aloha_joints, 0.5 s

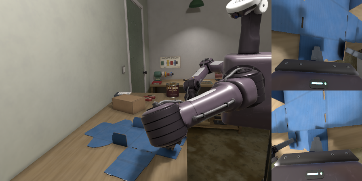R joints 89 58 -114 137 -43 -30 -22, 367 -87 43, 34 36 -87, -1 -92 -38, 0. L joints 77 56 -106 134 -41 -33 -28, 366 66 25, 34 -40 -85, -1 -91 42, 0. Torso joints 937. Base. Camera 117 844 519, 46 -86 -23, -89 -46 -5
[1.350, 0.985, -1.854, 2.335, -0.710, -0.581, -0.481, 0.00, 1.559, 1.009, -1.983, 2.389, -0.758, -0.529, -0.376, 0.00, 0.937, 0.000, 0.000, 0.000]

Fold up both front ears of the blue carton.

[1.393, 1.001, -1.861, 2.358, -0.740, -0.561, -0.449, 0.00, 1.513, 1.014, -1.989, 2.367, -0.684, -0.533, -0.439, 0.00, 0.938, 0.000, 0.000, 0.000]
